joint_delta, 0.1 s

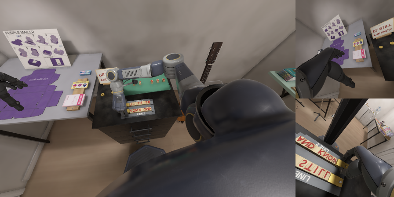R joints 19 76 -100 69 116 -87 -111, 406 -52 865, 0 0 -100, -92 38 0, 19, tips 15 29 124, 24 63 125, 6 63 125, -10 42 56, -22 42 51. L joints 55 84 -54 102 66 -97 35, 511 265 1141, 0 0 -100, -100 0 0, 96, tips 15 12 123, 21 -106 124, 4 -106 125, -13 -107 122, -28 -104 102. Torso joints 595. Base. Head -31 57. Camera 95 -34 1443, 47 -28 -84, -51 -86 0

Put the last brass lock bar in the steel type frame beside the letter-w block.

R499494498496496502497485t503519493i498490497m499491496r500500500l500500500 B500500500
